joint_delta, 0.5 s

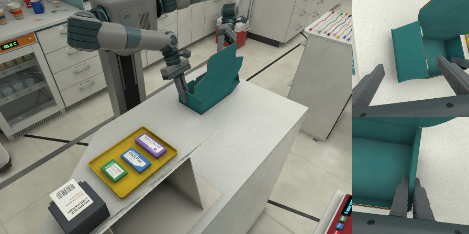R joints 110 26 -114 125 -110 70 -80, 575 -76 37, 43 3 -90, 7 -100 0, 9. L joints 107 70 -108 133 80 -38 80, 546 206 99, 45 -57 -68, 4 -75 66, 108. Torso joints 636. Base. Camera 1212 -675 718, -57 48 -67, 66 75 -2

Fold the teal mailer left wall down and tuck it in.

R498499499500498499502492 L444436525498382538649500 B500500500
